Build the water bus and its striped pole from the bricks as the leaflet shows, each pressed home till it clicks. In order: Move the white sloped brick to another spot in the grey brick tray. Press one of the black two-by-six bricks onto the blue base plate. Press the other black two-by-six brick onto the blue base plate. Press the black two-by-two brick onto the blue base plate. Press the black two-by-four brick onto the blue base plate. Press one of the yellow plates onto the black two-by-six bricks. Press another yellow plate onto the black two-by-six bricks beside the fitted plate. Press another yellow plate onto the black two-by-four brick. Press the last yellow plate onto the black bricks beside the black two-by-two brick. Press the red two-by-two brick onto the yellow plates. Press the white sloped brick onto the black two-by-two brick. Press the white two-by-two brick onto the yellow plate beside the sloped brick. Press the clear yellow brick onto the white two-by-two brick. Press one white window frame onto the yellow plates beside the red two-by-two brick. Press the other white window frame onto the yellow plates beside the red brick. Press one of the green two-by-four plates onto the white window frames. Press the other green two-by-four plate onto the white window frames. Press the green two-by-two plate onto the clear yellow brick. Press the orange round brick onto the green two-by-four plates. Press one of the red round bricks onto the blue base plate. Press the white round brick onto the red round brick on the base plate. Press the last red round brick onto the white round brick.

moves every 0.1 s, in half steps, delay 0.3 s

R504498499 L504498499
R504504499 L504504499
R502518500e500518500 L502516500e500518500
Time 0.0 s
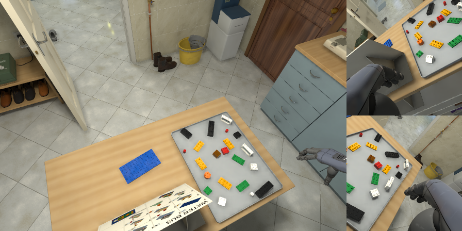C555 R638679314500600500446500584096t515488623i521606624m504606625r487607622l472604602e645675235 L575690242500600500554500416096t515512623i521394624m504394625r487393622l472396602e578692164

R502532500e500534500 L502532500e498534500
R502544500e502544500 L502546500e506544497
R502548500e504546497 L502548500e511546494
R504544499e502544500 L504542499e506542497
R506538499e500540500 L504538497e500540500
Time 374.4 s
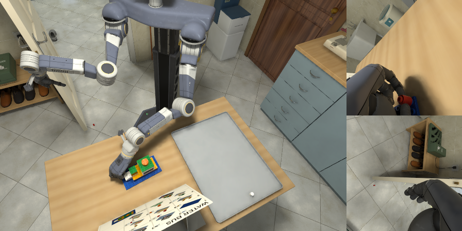C555 R349695429540586531409533525096t515488623i521606624m504606625r487607622l472604602e425664421 L443742327508598480576507564003t517466606i519441608m506456563r490457556l478458551e518701403

L501506504t501491497
L501496504t500495499i500504500
hold
Li500505499
Lt500501502i500500503m500502512r500503510l501503509
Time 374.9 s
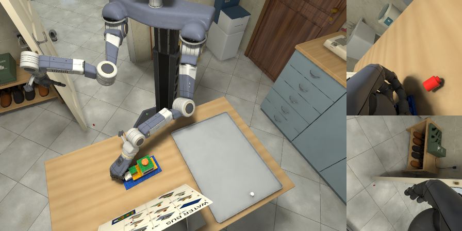C555 R349695428540586531409533525096t515488623i521606624m504606625r487607622l472604602e425664421 L443744327508598480576507564000t518460603i520448604m506455563r490457556l478458551e519701404

Lt500498502i500501502
hold
Lt500497499i500502499m500499502r500500502l500500502
L502502500t501493496i501506497m500500497r500499498l500500498
L502496500t502490494i502509495r500500497l501500497
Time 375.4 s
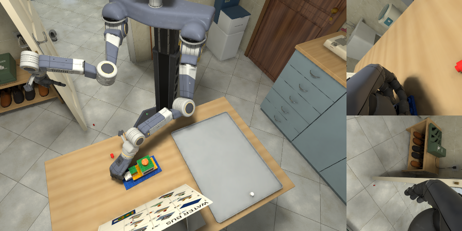C555 R349695429540586531409533525096t515488623i521606624m504606625r487607622l472604602e425664421 L443743327508598480576507564000t518460606i520449607m507457572r490460563l479461557e519701404

L500486502m500500497r500500497
L499468504500500502500m500500497r500500497l501499497
L497456507503502504500i502509495m500500497r500500497
L496466511507504505500m500500497r500500497l500500498
L498484509m500500497r500499497l500500498
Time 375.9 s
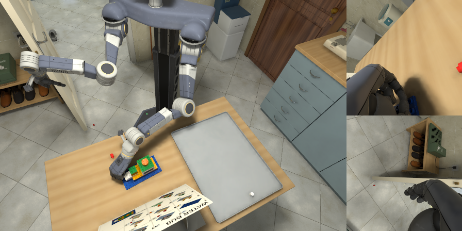C555 R349695428540586531409533525096t515488623i521606624m504606625r487607622l472604602e425664421 L443742327509598480576506564000t517459606i519449607m507456571r490460562l479461556e519701403

Lt502490494m500500497l500500498
Lm500500497r500499498l500499498
Li502508496r500500498
Lt501496501i499500505
Lt500513514i496478517m500500502r500500501
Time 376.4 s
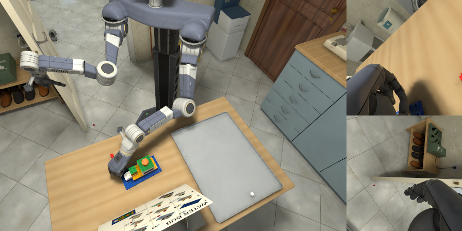C555 R349695428540586531409533525096t515488623i521606624m504606625r487607622l472604602e425664421 L442736329506598483577506563000t517459606i519449607m507456565r490459558l479460553e519700402

Lt498537519i496454518m499500507r500501504l501501502
Lt496550513i497454510m500500506r499498506l500501503
Lt498540503i500467498m500500506r500501507l500501506
Lm500500504l500501505
Lt501508498r500501503
Lt500503499l500500502
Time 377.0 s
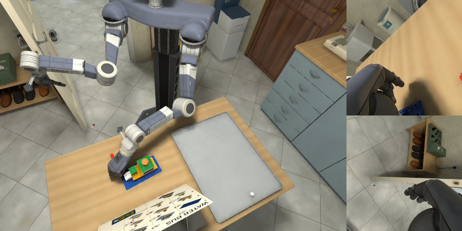C555 R349695429540586531409533525096t515488623i521606624m504606625r487607622l472604602e425664421 L442736329506598483577506563055t515500626i515403626m506457571r490459562l479460554e519700402

Lt500496501i500502501
L501498504t500488501i500510501
Lt500486501i500512501
L499498506502502502500t500488501i500512500
L498498509505502503500i500511500
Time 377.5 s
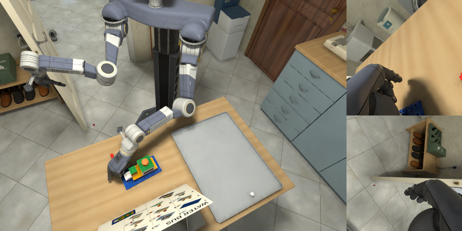C555 R349695429540586531409533525096t515488623i521606624m504606625r487607622l472604602e425664421 L442736329506598483577506563068t515511623i515397625m506457574r490460566l478461559e519700402

L496498509507502503500i500512500
L494500511509504504500t500498498i500512500
L493500516509504506500t500493499i500511500
L491498518511504506500t500491500i500512500
L489498518514504508500t500489500i500506500
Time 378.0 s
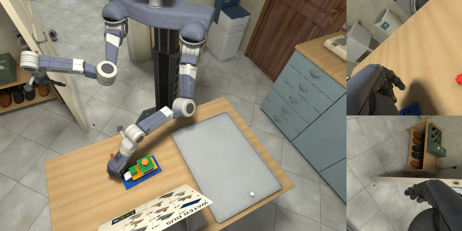C555 R349695429540586531409533525096t515488623i521606624m504606625r487607622l472604602e425664421 L441736330503599487578505562043t515496625i515418626m506457574r490460566l478461559e519700402

L489498518514506508500t500489500i500505500
L490500520516506507500t500490500
L489498518516506509500t500500499i500503500
L489500518516506509500t501489497i502514496m500500499r500500499l501500499
L491500518516506509500t500496500i500501500m500500501r500500501l501500500
